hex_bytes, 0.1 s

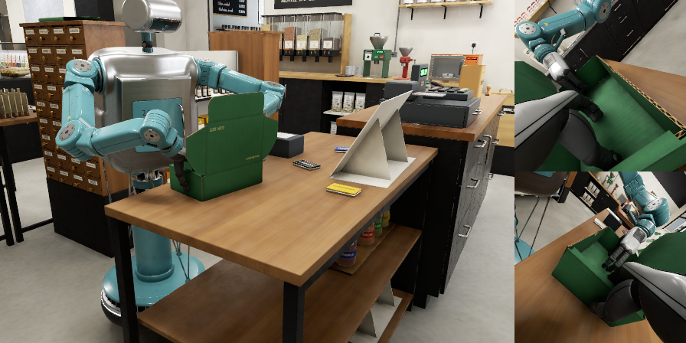R -196 395 1110, 1 100 0, 71 0 71, 5, tips 15 39 123, 21 59 125, 4 60 124. L -90 409 1237, 0 100 -1, 64 1 77, 70, tips 16 -2 124, 21 -87 125, 4 -87 124. Base. Camera 425, 0 30 95, 100 0 0

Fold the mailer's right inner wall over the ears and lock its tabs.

800800800800800800FFF80080080080080080080080080080580D78E8077FE80C4FC800800800800800800800800800800800800
